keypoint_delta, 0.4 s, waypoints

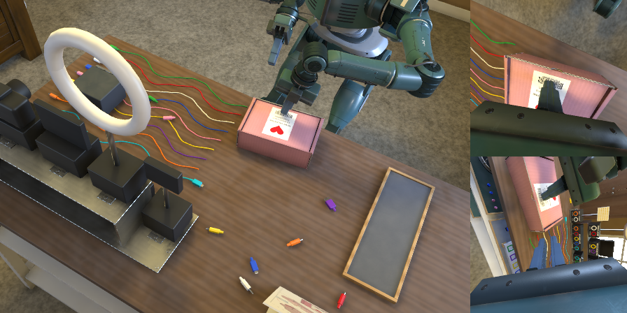R 162 851 1027, -28 57 -77, -19 -82 -54, 10. L 201 915 889, -21 98 6, 92 21 -34, 0. Base. Camera 1007, 5 79 61, 100 -6 0

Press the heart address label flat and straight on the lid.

R500502500499500501499500501 L502513505501501502501501503 B500500500
